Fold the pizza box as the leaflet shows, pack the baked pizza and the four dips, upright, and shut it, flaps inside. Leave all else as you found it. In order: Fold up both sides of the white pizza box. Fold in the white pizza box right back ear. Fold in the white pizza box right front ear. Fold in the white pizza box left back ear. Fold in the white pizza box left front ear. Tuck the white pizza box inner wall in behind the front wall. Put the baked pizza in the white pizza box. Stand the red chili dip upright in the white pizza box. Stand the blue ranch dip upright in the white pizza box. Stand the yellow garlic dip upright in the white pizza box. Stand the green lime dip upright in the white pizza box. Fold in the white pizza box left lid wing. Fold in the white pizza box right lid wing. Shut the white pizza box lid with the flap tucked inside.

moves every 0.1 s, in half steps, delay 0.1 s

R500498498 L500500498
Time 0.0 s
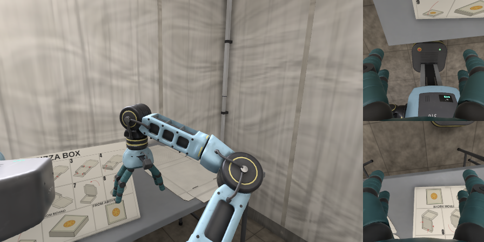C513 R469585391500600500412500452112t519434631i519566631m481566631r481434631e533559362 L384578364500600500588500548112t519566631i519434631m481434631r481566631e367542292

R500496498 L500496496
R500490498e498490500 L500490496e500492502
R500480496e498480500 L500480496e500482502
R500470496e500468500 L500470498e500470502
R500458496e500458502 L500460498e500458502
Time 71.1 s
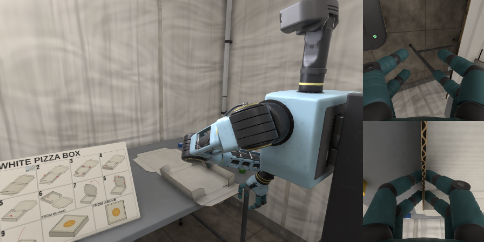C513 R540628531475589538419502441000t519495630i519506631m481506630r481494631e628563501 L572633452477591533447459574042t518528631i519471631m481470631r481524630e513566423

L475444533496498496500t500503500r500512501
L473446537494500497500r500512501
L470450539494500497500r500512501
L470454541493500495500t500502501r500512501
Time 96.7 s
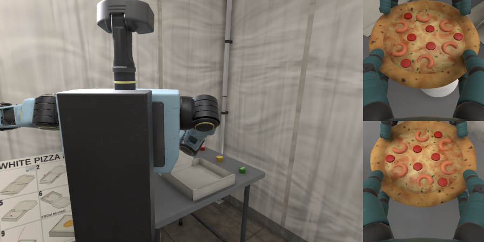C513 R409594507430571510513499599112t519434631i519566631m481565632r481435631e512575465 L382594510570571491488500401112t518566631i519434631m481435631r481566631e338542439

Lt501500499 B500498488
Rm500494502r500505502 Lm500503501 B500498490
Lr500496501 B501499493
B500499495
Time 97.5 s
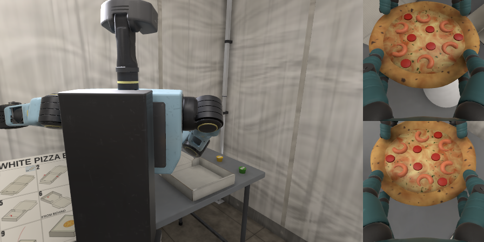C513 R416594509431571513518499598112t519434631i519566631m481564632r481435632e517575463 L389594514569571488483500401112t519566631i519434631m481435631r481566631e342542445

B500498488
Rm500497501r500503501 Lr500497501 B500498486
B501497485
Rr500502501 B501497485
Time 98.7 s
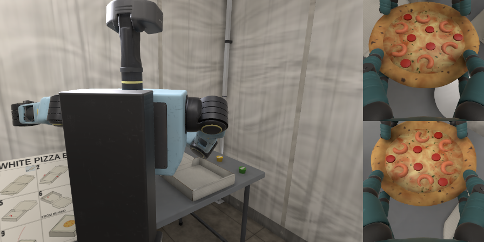C513 R427594513432571518525500597112t519434631i519566631m481565632r481435632e524575458 L400594520568571483475500403112t518566631i519434631m481434631r481566631e348542455

Rr500501500 Lm500502501
Rm500499500
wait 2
R544504496500494500500m500499501r500501500 L547504487500494498500
R588512491500486500500r500501500 L590510477500486498500
R624518490500480500500m500499501r500499500 L627514467500480498500
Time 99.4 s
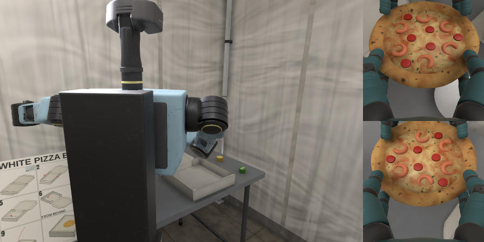C513 R428594513432571518525500597112t519434631i519566631m481566631r481435631e525575458 L401594519568571483476500403112t518566631i519434631m481434631r481566631e348542454

R636520489500476502500 L641514462502478498500m500502501r500498500
R638520488500476502500 L641516462502478498500
R636520489500474502500r500501501 L639518460500478498500m500502501
R634520489500474500500r500502501 L639518460500478498500e518516524
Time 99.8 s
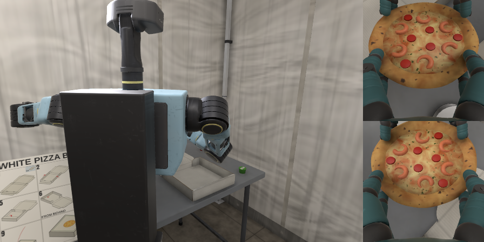C513 R449597511430571510514499599112t519434631i519566631m481567631r481432631e540577453 L422597515570571492488500401112t518566631i519434631m481433631r481565631e347543453

R634520489500474500500r500503501 L641518460500478496500e523514532
R635520487500474500500 L641516460502478496500
R635520487500474500500 L641516460500478498500m500504501r500500501
R633520487498474500500m500497501r500504501 L643518460500478498500
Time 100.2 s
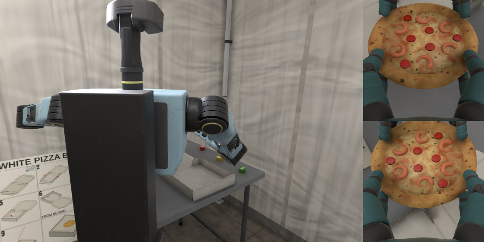C513 R471601509429571501500499600112t519434631i519566631m481567631r481432631e553577447 L444601509570571501501500400112t518566631i519434631m481433631r481565631e351546457

R633520487500476500500 L643518460500478498500
R631520487500476500500 L641518458502478498500m500504501
R631520487500476500500r500504501 L641516458502478498500
R629520485500474500500 L641516460502478498500
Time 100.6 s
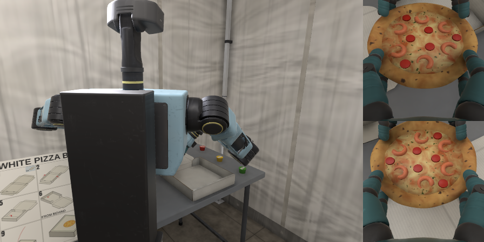C513 R494604508430571491487499599112t519434631i519566631m481567631r481433630e562574442 L467605503570571510514500401112t518566631i519434631m481434631r481566632e360550467

R629520485500474500500m500496501r500505502 L641516460500478498500m500504502e611560547
R627520485500474500500 L641516462502478498500e622566536
R625520486500476500500 L637518462502478498500r500500499e629566525
R613524487500478500500r500506502 L627524465502478498500e624564512
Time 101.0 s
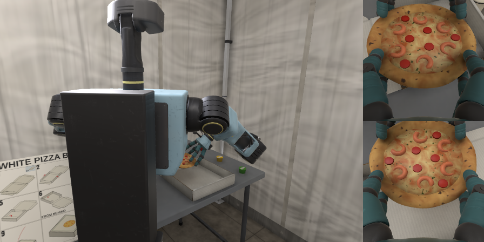C513 R515608506432571482473499596112t519434631i519566631m481567631r481432630e567571440 L489608498568571519527500404112t518566631i519434631m481434631r481565632e377560475

R597532488500480500500 L608530471502482498500
R563548492r500507503 L572546481502488498500
R532562495 L539562488
R508570495500496498500m500495502 L512570495500498500500
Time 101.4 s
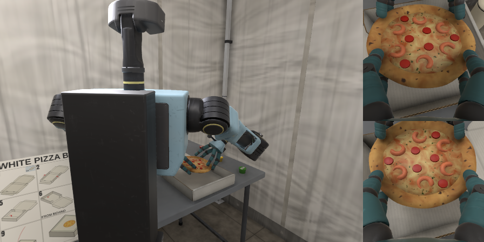C513 R533613504434570474463499593112t519434631i519566631m481567630r481433630e568569442 L508613493566571526537500407112t518566631i519434631m481434631r481566631e395570476

R498568496502498496500r500507503 L502568498
R496558496502498496500 L498560498498500502500e513514491
R498548496503498494500r500508503 L500550498499502506500
R500534498505500489500 L496536498497502510500r500500501
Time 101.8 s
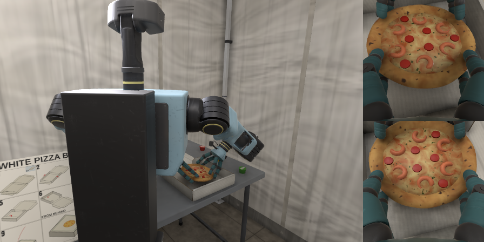C513 R534625504435571473462500593112t519434631i519566631m481567630r481433631e565571443 L509624493565571527539500408112t518566631i519434631m481434631r481566631e398575472

R504522500508500483500m500494503 L492524497494502517500
R508512503510500477500 L485512495492500521500
R510502503512500475500 L485502493490500523500
R510482503510500477500e521484490 L485482493490500523500
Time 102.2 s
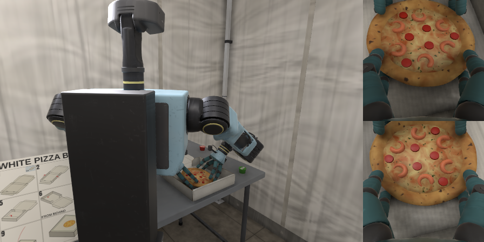C513 R535630504441577476462500592112t519434631i519566631m481565632r481437632e565571442 L509630492559577524538500408112t518566631i519434631m481436632r481567631e401574473

R510460503508500479500m500501499r500502500e527478489 L485460493492500521500m500501500
R510434503506500483500m500503498r500498499 L485434493494500517500m500500499
R512414503505500487500m500504498r500496498 L485414491495500513500m500497499
R517396504r500495498 L479398490497500508500e491452527
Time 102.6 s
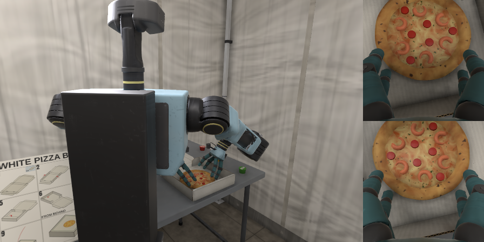C513 R537625505451585480462500592112t519434631i519566631m481563632r481440633e569568440 L506625491550584521538500408112t518566631i519434631m481437632r481566632e403569477

R523394508 L475394488
R517420506r500497499 L477420490
hold
hold
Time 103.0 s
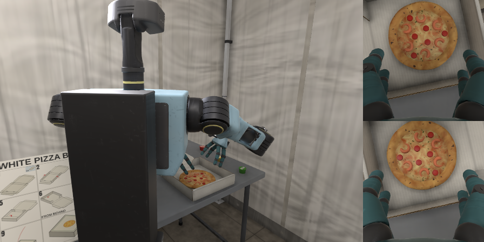C513 R541609506454587481462500592112t519434631i519566631m481565631r481435631e573563440 L503609490547586520538500408112t518566631i519434631m481434631r481566632e400563480

R500496498
hold
hold
hold
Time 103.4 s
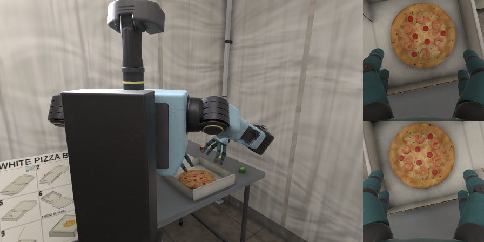C513 R541607507453586481462500592112t519434631i519566631m481565631r481434631e573562441 L502607490547586520538500408112t518566631i519434631m481434631r481566632e400562481

hold
R496496496 L494500499
hold
hold
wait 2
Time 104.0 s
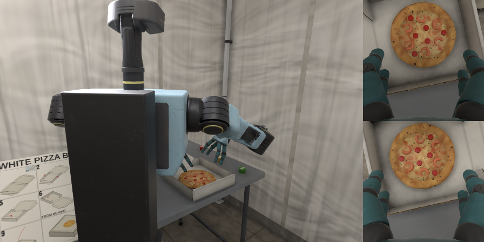C513 R541607507453586481462500592112t519434631i519566631m481565631r481434631e573562441 L502607490547586520538500408112t518566631i519434631m481434631r481566632e400562481

R469502515502512496500t500510500i500490500m500491500r500510500 L476502539498488502500t500489501i500509500m500509500r500491500
R441504532501526494500t500512500i500487500m500488500r500512500 L454504581496476504500t500487501i500512500m500512500r500488500
R418506546501536492500t500512500i500488500r500512500 L435506615496468504500t500488500r500489499e466484501
R411506551501540494500t500511500i500489500m500489500r500511500 L426508626496464504500t500490499i500510499m500510499r500491499e468482503
